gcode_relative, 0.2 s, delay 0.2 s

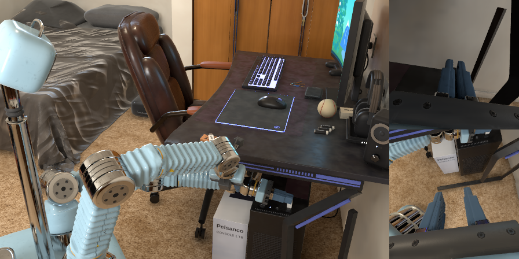R 519 -175 735, 40 40 -82, 71 -70 0, 34. L 845 -85 510, 70 -71 -14, -71 -70 0, 7. Camera -54 -1049 1473, 40 79 -47, 89 -45 0

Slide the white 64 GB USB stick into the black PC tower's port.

T2 G91 G1 X0.1 Y-0.1 Z-0.9 A-0.1 B-0.2 C0.3 S0.0
